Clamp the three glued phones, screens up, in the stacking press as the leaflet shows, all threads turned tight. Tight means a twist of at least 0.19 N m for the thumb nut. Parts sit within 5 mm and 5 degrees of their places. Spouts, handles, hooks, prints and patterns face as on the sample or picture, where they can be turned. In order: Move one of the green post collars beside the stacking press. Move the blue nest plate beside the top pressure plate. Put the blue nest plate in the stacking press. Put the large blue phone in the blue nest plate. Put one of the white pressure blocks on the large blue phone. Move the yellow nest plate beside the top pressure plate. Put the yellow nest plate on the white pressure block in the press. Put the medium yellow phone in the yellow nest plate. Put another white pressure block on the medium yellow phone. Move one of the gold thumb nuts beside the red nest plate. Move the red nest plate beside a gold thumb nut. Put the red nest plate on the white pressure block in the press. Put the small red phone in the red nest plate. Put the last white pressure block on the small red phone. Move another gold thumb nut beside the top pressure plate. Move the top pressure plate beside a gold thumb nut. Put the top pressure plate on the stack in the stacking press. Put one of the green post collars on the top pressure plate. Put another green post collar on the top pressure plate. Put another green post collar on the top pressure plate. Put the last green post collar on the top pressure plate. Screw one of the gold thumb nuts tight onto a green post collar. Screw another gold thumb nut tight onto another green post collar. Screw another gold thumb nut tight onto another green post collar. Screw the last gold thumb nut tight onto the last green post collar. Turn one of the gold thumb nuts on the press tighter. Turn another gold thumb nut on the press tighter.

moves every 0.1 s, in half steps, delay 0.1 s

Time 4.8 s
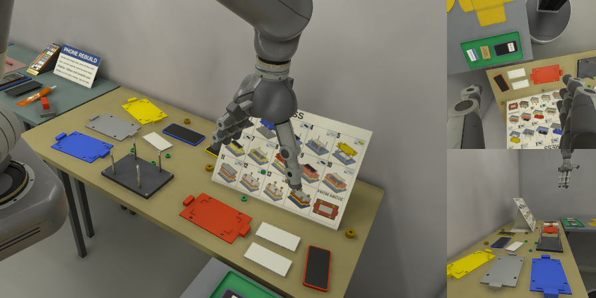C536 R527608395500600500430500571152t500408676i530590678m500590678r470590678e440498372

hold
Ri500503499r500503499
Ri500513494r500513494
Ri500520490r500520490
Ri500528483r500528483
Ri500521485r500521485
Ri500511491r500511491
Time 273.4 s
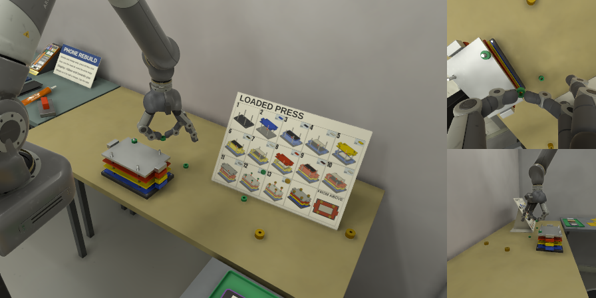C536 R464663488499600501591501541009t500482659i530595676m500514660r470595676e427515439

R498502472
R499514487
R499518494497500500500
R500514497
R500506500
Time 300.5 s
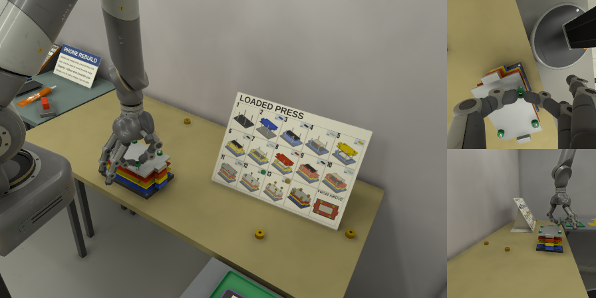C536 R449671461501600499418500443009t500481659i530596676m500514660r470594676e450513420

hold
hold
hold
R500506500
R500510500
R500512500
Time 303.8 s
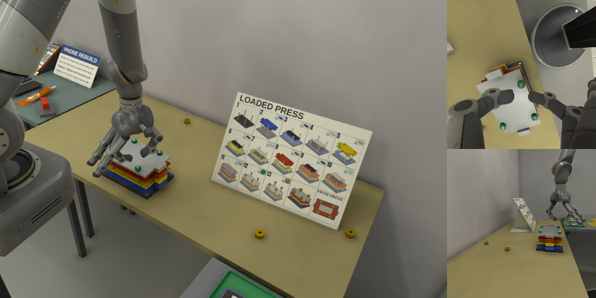C536 R449665463501600499418500443024t500475658i530624657m500522660r470621660e448510415

R499502540r500503497
R498508559r500503497
R496510573r500503497
R497510571r500503497
R498508562r500503497
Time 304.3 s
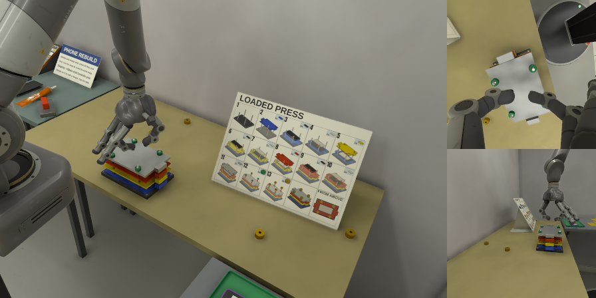C536 R448665478500600499418500443023t500475658i530624657m500522660r470618663e450515424

R499506543r500503497
R497504525
R499500512r500505496
hold
R500500500
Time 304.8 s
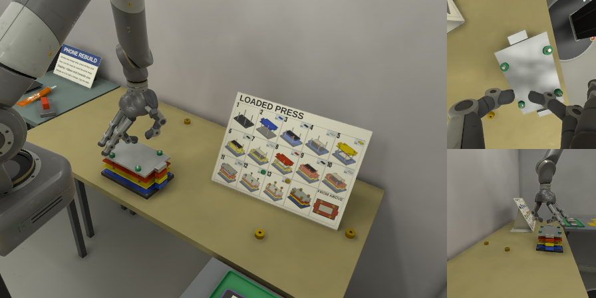C536 R448666487501600499418500443023t500475658i530624657m500522660r470617664e451518428

Rr500505496
Rt500499501r500504496
Rt500492508i500496504m500508507r500499501
Rt500474518i500485511m500529517r500487509
Rt500450520i500474518m500546519r500476516
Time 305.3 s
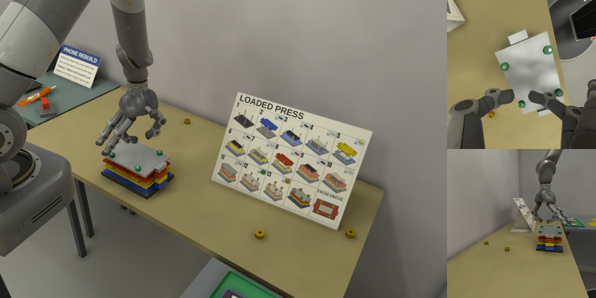C536 R448666487501600499418500443027t500474660i530624658m500524662r470623659e451518428

Rt500445511i500471517m500552510r500476515
Rt500457501r500480510
Rt500476496
Rt500489497m500511498
hold
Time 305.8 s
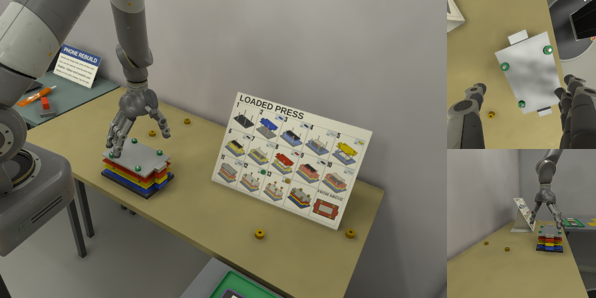C536 R448666487501600499418500443148t500412678i530592678m500583680r470592677e451518428

R500498500t500502499i500495500m500498499r500495500
R500490500t500511500i500487500m500489500r500487500
R500482503t500511500m500489500r500488500
R498472513500498500500t500510499i500490499m500490499r500489500
R499468526t500508499i500489499m500490499r500489499
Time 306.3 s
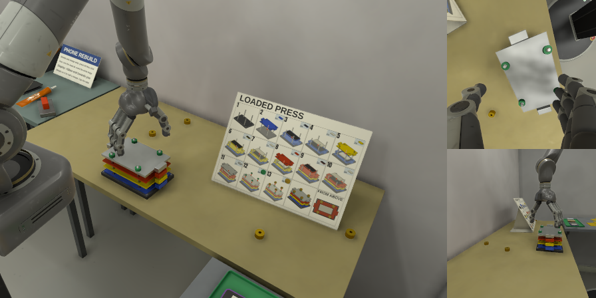C536 R448664487501600499418500443139t500417677i530579679m500579679r470579678e451517426

R498480548499498502500t500507500i500489500m500490500r500489500
R496498568499496502500t500506500i500488500m500489500r500488500
R495510584500494500500t500507500i500487500m500488500r500487500
R494516596500494500500t500508500i500488500m500489500r500488500
R495522599500492500500t500509499i500488500m500488500r500488500
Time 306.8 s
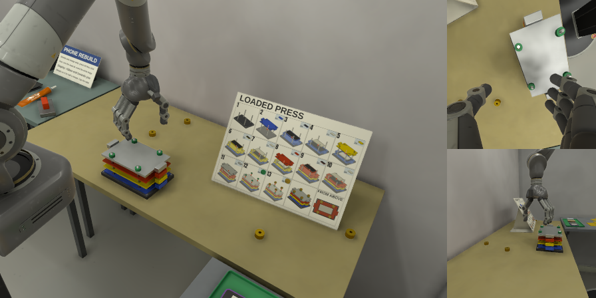C536 R447661504500600498420499440109t500429676i530560678m500561678r470559678e452525436

R496530597502492501500t500509499i500488500m500488500r500488500
R495540594502492501500t500510500i500488500m500488500r500488500
R496548590502490501500t500510500i500488500m500488500r500488500
R497556585503488500500t500511500i500488500m500488500r500488500
R498560577503490500500t500511500i500488500m500488500r500488500
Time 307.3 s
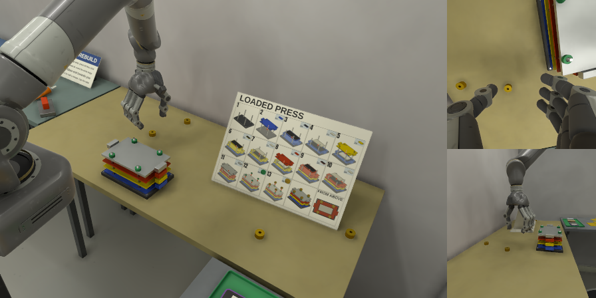C536 R446671530498600497425497433078t500442676i530542678m500543678r470542678e451546454

R499558558503492500500t500511500i500489500m500488500r500490500
R499554536t500512500i500495500m500495500r500495500
R501540516503498500500t500512500i500496500m500495500r500497500
R500524503t500512500
R502510501t500512500
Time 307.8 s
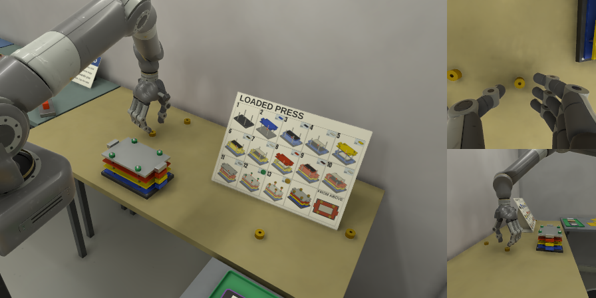C536 R446685542498600498429497430049t500458676i530531678m500531678r470531678e449560461

R500504500t500506498i500496499m500495499r500495499
Rt500503500i500499500m500499500r500499500
Rt500506499i500497500m500498500r500498500
Rt500513497i500494499m500495499r500495499
Rt500501500i500502500m500502500r500501500
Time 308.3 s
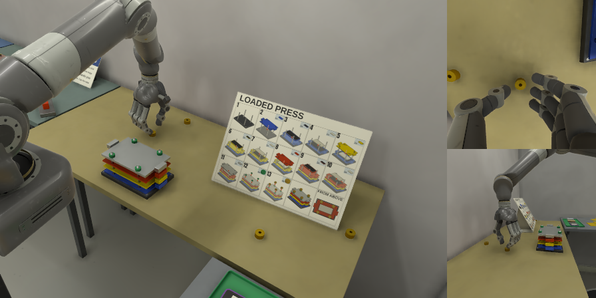C536 R446686542499600499429498430036t500468675i530527678m500527678r470528678e449561461

R500502500
R500508500t500495502i500504501
R501518498
R500526500
R500530500
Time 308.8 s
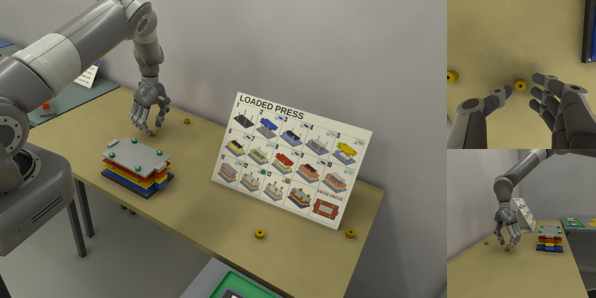C536 R446689541499600499429498430037t500469676i530529678m500529678r470529678e449563462

R500526500
R500516500500500500500
R500508500
hold
hold
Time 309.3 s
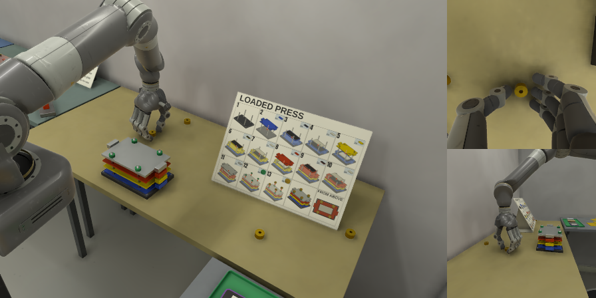C536 R446693542499600499429498430037t500469676i530529678m500529678r470529678e449566463

Rt500508500i500491500m500492500r500493500
Rt500502500i500499500m500499500r500500501
Rt500508498i500496499m500496499r500497499
Rt500515495i500493498m500493498r500493498
Rt500520493i500489497m500490497r500489497
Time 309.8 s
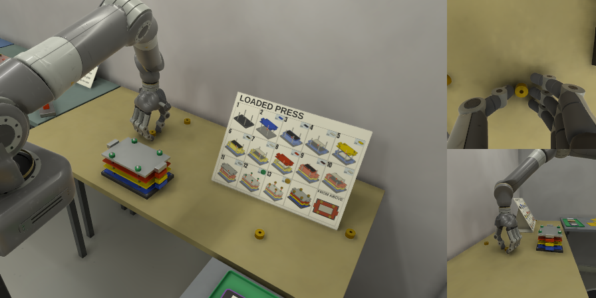C536 R446694542499600499429498430025t500476674i530524677m500524677r470524677e449566463

Rt500515495m500491498
Rt500513496i500494498m500488497r500494499
Rm500485496
Ri500497500m500484496r500497500
Rt500511496m500483496
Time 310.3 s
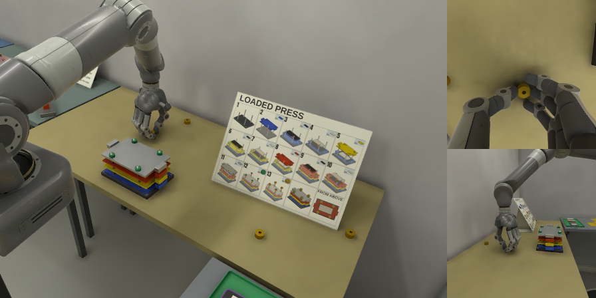C536 R446694542499600498429498430021t500481673i530513675m500526678r470514675e449566463

hold
hold
R498498499
R498492499t500512496i500499500m500482495r500499500
R500488500
R502484501
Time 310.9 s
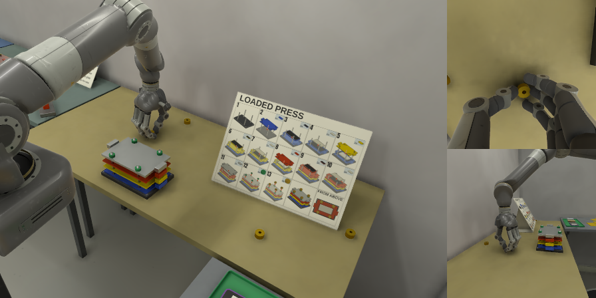C536 R446693541498600498429498430021t500482673i530512675m500527679r470513675e449565463

R500482500i500499500m500480494r500499500
R500480500
R500484500t500510497
R500492500t500509497m500481494
Rt500509497i500501500r500501500
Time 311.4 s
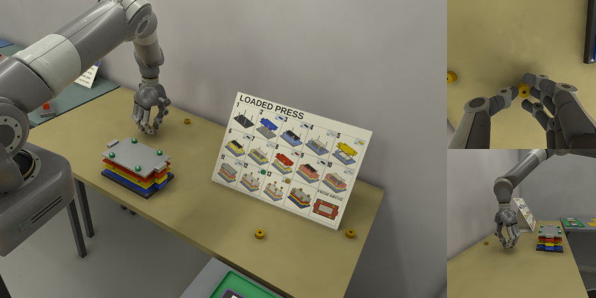C536 R446688542499600498429498430021t500482674i530511675m500527679r470512675e449562462

Rt500508497m500484495
Rt500507498i500502501m500485496r500502501
Rm500483495
R500498500t500507498
R501490498t500507498m500485495
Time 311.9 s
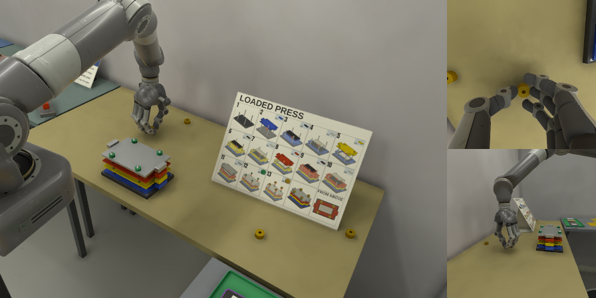C536 R446688542499600498429498430022t500480675i530513676m500526679r470513676e449562462

R500480497t500506498i500501500m500487496r500501500
R496464488500496500500t500506498i500502500m500488496r500502500
R493450475497494500500t500505499i500502501r500502501
R486446454497490500500
R478448434497484500500m500487496
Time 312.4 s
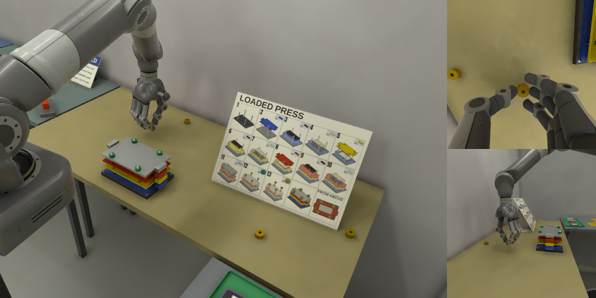C536 R445679538499600498431497427022t500479676i530515676m500525679r470515676e450552457

R474450421496480502500t500506498m500489497
R472452415493480503500t500505498i500501500m500490497r500501500
R471454412493480503500t500504498
R471456412493478503500m500491497
R472460410493478503500m500490497
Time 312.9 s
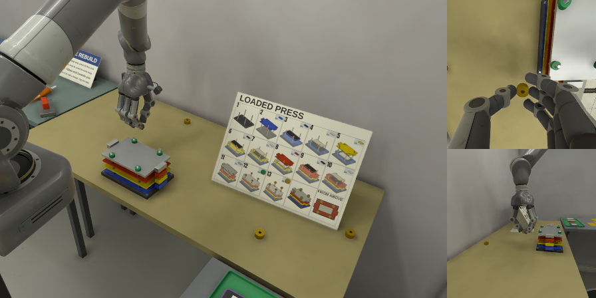C536 R437666515498600494446494416023t500478676i530516677m500524679r470516677e450532443

R471466409495480504500t500507498i500499500m500489497r500499500
R470470406495480504500t500510496i500498499m500488496r500498499
R472472407493478503500t500511496
R473476416493480503500
R477484425495484504500i500499500m500487496r500499500
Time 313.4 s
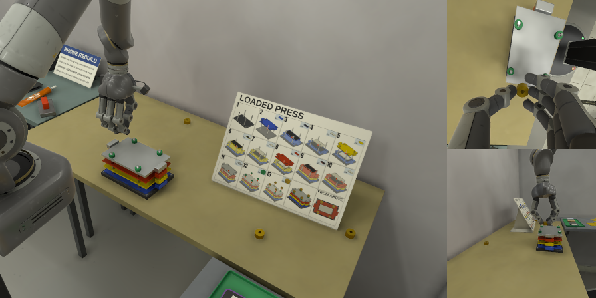C536 R429658490498599490464490407022t500479676i530514676m500524679r470515676e448517429

R482500441496488502500t500511497i500499500r500499500
R489514460496492502500
R494520481t500510497
R497520493499498502500t500508497m500488496
R498512499t500506498i500501501m500489497r500501501
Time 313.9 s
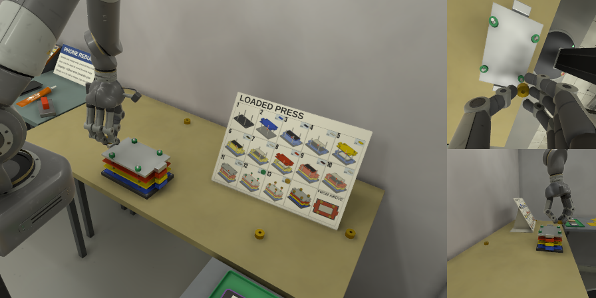C536 R426660479497599488472487405022t500480676i530513676m500525679r470514676e448516427

R500504500t500504498i500502501r500502501
Rt500503499m500490497
Ri500502500r500502500
hold
Rm500490497
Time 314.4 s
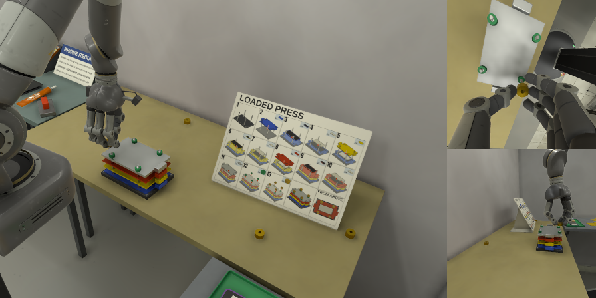C536 R426661478497599488473487405023t500478676i530516677m500524679r470516677e448516427

Rt500506498i500499500m500489497r500499500
R502504497503500500500t500508498
R503508495508500499500t500508497
R506516492514500498500
R504520491514500498500t500506498m500490497
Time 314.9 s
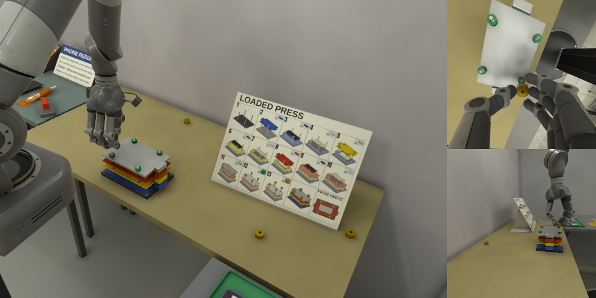C536 R426662478498600492473492404022t500479676i530515677m500524679r470516677e447515426

R502522494508500499500t500505498i500501500r500501500
R501520498m500490497
R501516498t500504498m500491497
R500510500t500505498m500489497
Rt500507498i500499500r500499500
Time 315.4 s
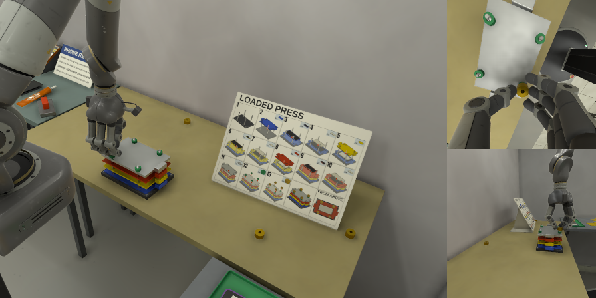C536 R427668477499600497472497404023t500478676i530516677m500524679r470516677e447516428

R500502500t500510497i500498499m500488496r500498499
hold
hold
R501502498t500508497
R501504498
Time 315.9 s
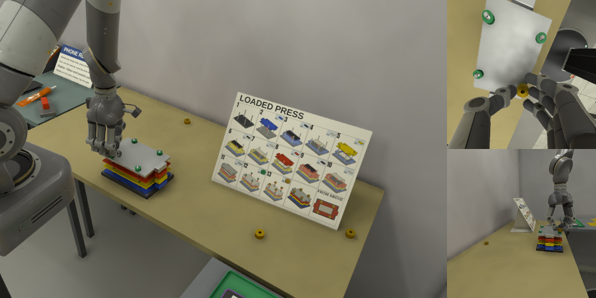C536 R427668477499600497472497404022t500479676i530514676m500524679r470515676e447517429

hold
hold
R501502498500518500500t500509497
R501502498500540500500
R502502497500562500500m500487496
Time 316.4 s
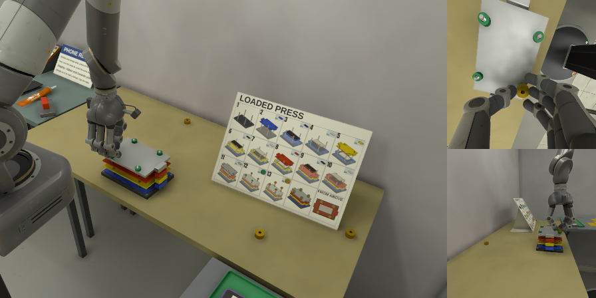C536 R427668477498600497463497407022t500479676i530514676m500524679r470515676e447516429

R502502497500580500500
R502502497500594500500
R503502495500602500500
R502502494500606500500
R502502494500606500500
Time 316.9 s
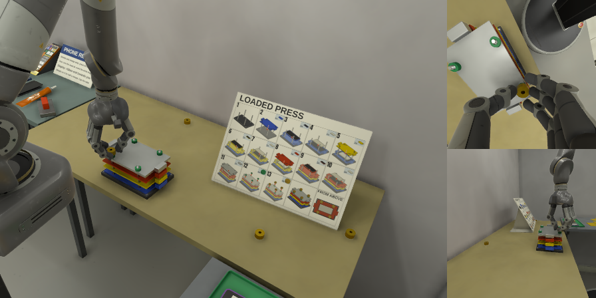C536 R427669476497600500404497473022t500479676i530514676m500525679r470515676e439513430

R501502496500606500500
R501502496500608500500
R499502494498606499500
R498502496498606499500
R498502496500606500500
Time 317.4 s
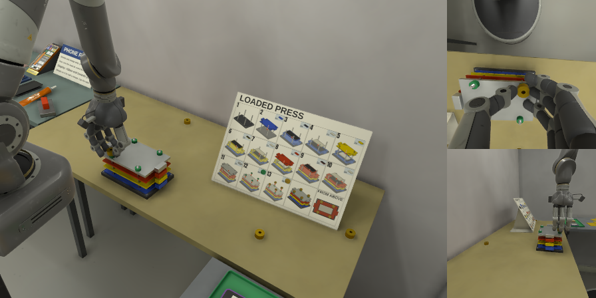C536 R426669475498600502426497567022t500480675i530514676m500525679r470515676e427510432

R498502496500606500500
R497502498500606500500t500507498m500487497
R498502499498606499500
R498502499498606499500
R497502500500606500500
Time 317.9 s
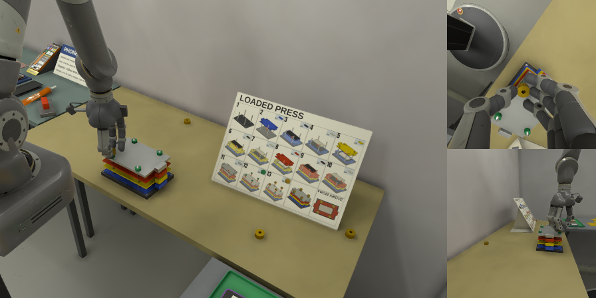C536 R426669475501600503506497600022t500480676i530514676m500526679r470515676e418509434

R499502502500606500500t500506498m500487496
R499502502500606500500t500505498m500488496
R499502502500606500500i500501501r500501501
R502502501500606500500
R502502501498606499500t500507498m500487496
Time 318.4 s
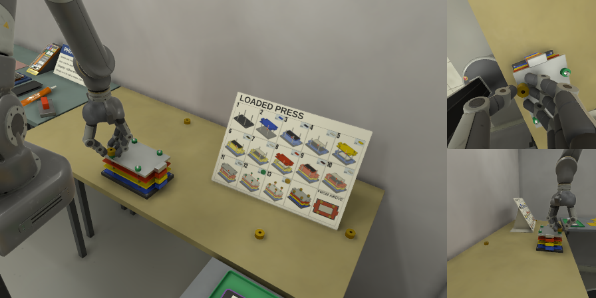C536 R425669476502600501587497549022t500479676i530515677m500525679r470515677e405510437

R502502501498606499500i500499500r500499500
R502502501500606500500
R503502502500606500500
R504502501500606500500
R504502501501606498500
